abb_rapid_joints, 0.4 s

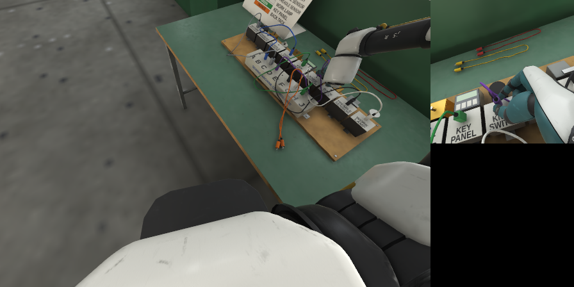R joints -35 127 86 -129 37 -2, 547 -592 92, 73 -6 -68, -19 -97 -12, 2, tips 15 35 125, 16 59 126, 6 45 63, -11 43 57, -22 42 52. Torso joints 215. Base. Head -12 57. Camera 133 -20 524, 38 -11 -92, -21 -98 3
MoveAbsJ [-35.1,127.4,85.6,-129.0,37.2,-1.6], vmax, fine, tool0;
g_MoveTo 2.1;
Set_thumb [15.1,34.6,124.6];
Set_index [15.7,58.7,125.8];
Set_middle [6.0,44.7,63.1];
Set_ring [-10.6,42.8,56.6];
Set_little [-22.2,41.6,51.8];
Set_torso [214.7];
Set_base [0.0,0.0,0.0];
Set_head [-12.3,57.4];

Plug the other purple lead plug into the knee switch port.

MoveAbsJ [-37.4,128.4,85.0,-130.0,36.3,1.1], vmax, fine, tool0;
g_MoveTo 0.0;
Set_thumb [15.9,46.5,120.7];
Set_index [17.8,46.5,121.8];
Set_middle [5.9,44.7,63.2];
Set_ring [-10.7,42.9,56.3];
Set_little [-21.6,41.4,51.2];
Set_base [-0.2,-0.1,0.0];
